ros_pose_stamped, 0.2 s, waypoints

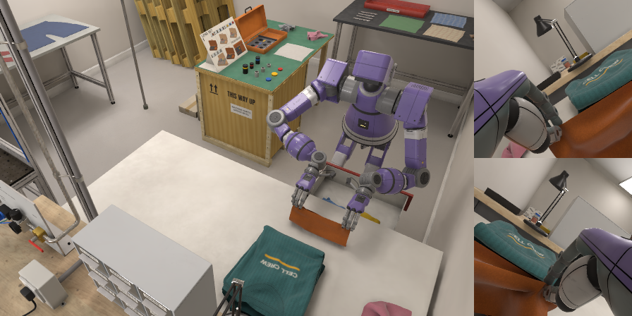R 607 -58 898, 59 1 -81, 81 1 59, 0, tips 16 42 123, 21 57 125, 4 57 125, -12 52 122. L 603 143 897, 59 1 -80, -80 -1 -59, 0, tips 16 -45 121, 21 -57 125, 4 -55 123, -13 -54 122. Base. Camera 1580 289 2067, -62 -42 -67, -55 83 -2
right_pose: {position: {x: 0.6072, y: -0.0579, z: 0.8977}, orientation: {x: 0.668, y: 0.676, z: 0.224, w: 0.218}}
right_gripper: {position: 0.0001}
right_thumb: {thumb_x: 0.0158, thumb_y: 0.0418, thumb_z: 0.1225}
right_index: {index_x: 0.0210, index_y: 0.0565, index_z: 0.1254}
right_middle: {middle_x: 0.0040, middle_y: 0.0572, middle_z: 0.1249}
right_ring: {ring_x: -0.0123, ring_y: 0.0520, ring_z: 0.1218}
left_pose: {position: {x: 0.6034, y: 0.1426, z: 0.8972}, orientation: {x: -0.676, y: 0.667, z: -0.219, w: 0.224}}
left_gripper: {position: 0.0000}
left_thumb: {thumb_x: 0.0157, thumb_y: -0.0447, thumb_z: 0.1213}
left_index: {index_x: 0.0211, index_y: -0.0569, index_z: 0.1246}
left_middle: {middle_x: 0.0040, middle_y: -0.0550, middle_z: 0.1235}
left_ring: {ring_x: -0.0129, ring_y: -0.0538, ring_z: 0.1217}
base: {forward: 0.0000, left: 0.0000, turn_left: 0.000}

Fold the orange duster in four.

right_pose: {position: {x: 0.6062, y: -0.0579, z: 0.8812}, orientation: {x: 0.674, y: 0.684, z: 0.200, w: 0.198}}
right_gripper: {position: 0.0000}
right_thumb: {thumb_x: 0.0165, thumb_y: 0.0529, thumb_z: 0.1183}
right_index: {index_x: 0.0204, index_y: 0.0470, index_z: 0.1222}
right_middle: {middle_x: 0.0045, middle_y: 0.0530, middle_z: 0.1230}
right_ring: {ring_x: -0.0123, ring_y: 0.0525, ring_z: 0.1218}
left_pose: {position: {x: 0.6026, y: 0.1424, z: 0.8811}, orientation: {x: -0.684, y: 0.673, z: -0.198, w: 0.200}}
left_thumb: {thumb_x: 0.0170, thumb_y: -0.0520, thumb_z: 0.1185}
left_index: {index_x: 0.0200, index_y: -0.0499, index_z: 0.1225}
left_middle: {middle_x: 0.0042, middle_y: -0.0551, middle_z: 0.1233}
left_ring: {ring_x: -0.0129, ring_y: -0.0544, ring_z: 0.1217}
base: {forward: 0.0001, left: 0.0000, turn_left: 0.000}
